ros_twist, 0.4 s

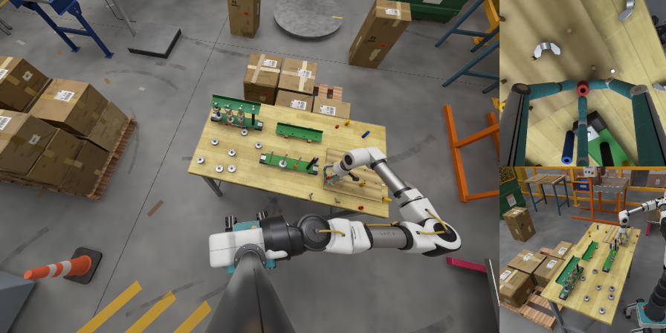R 297 -516 31, 1 0 -100, -9 100 0, 23, tips 0 -19 199, 15 9 199, -16 9 199. Base. Camera 40 -20 1044, 36 -4 -93, -13 -99 -1

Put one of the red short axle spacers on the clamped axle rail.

twist: {linear: {x: 0.000, y: 0.000, z: 0.000}, angular: {x: 0.00, y: 0.00, z: 0.00}}
gripper: {position: 0.002}
thumb: {thumb_x: 0.000, thumb_y: 0.011, thumb_z: 0.000}
index: {index_x: -0.011, index_y: -0.005, index_z: 0.000}
middle: {middle_x: 0.011, middle_y: -0.006, middle_z: 0.000}
cmd_vel: {linear: {x: 0.000, y: 0.000}, angular: {z: 0.000}}
